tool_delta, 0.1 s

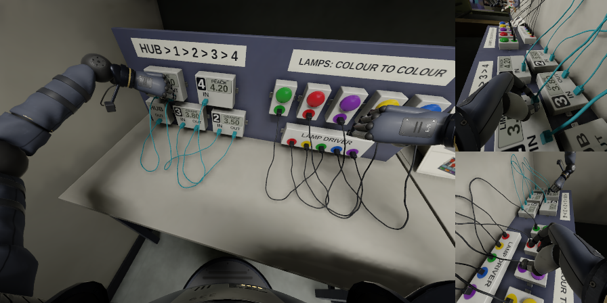R 348 262 297, 18 67 72, -97 -1 25, 18, tips 15 24 124, 15 70 125, 7 44 74, -10 41 66, -21 39 60. L -225 299 564, 23 68 70, -96 4 28, 2, tips 18 -34 124, 16 -59 126, 7 -45 62, -10 -43 56, -22 -42 51. Base. Head 0 48. Camera 1323, 0 74 67, 100 0 0

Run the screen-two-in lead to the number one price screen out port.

R500500499500500500501t500500500i500499500m500500500r500500500l500500500 L489508515499499499498t503466483i507537480m500500500r500500500l501500500 B500500500
